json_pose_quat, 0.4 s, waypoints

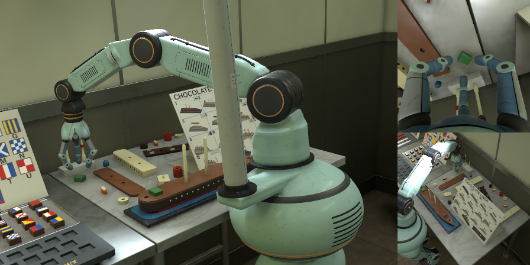R 618 267 887, 3 2 -100, 82 58 3, 48, tips 0 -32 146, 28 16 147, -28 16 147. Base. Camera -785 879 1430, 74 -60 -30, -64 -76 -6
{"arm": {"position": [0.618, 0.267, 0.887], "rotation": [0.008, 0.460, 0.888, 0.013], "gripper": 0.048, "thumb": [0.000, -0.032, 0.146], "index": [0.028, 0.016, 0.147], "middle": [-0.028, 0.016, 0.147]}, "base": [0.000, 0.000, 0.000]}

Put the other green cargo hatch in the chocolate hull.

{"arm": {"position": [0.624, 0.267, 0.840], "rotation": [0.011, 0.468, 0.884, 0.015], "middle": [-0.027, 0.015, 0.147]}}
